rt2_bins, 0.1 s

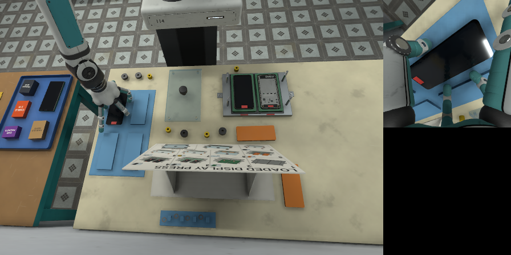R 357 -273 24, 0 0 -100, 2 100 0, 89, tips 0 -52 147, 112 -36 130, 31 42 147, -31 42 147, -113 -37 129. Base. Camera 759 119 739, -39 -10 -92, -3 99 -10

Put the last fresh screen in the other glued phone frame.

0 128 128 128 128 128 128 119 128 131 128 127 129 129 126 126 128 130 125 128 128 128 128 128 128 128
